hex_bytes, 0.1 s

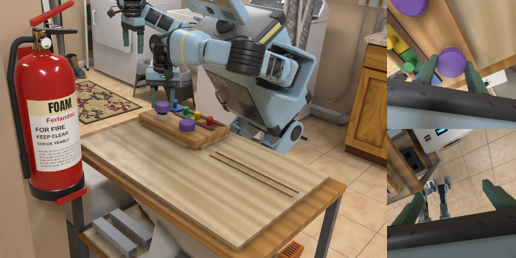R -222 399 1556, 0 100 0, -58 0 81, 110. L -81 513 1244, 0 100 -1, -100 0 -5, 51. Base. Camera 1415, 2 44 90, 100 -5 0

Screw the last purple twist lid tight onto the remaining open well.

8008008008008008000007E67F58128038166FFA36800800800
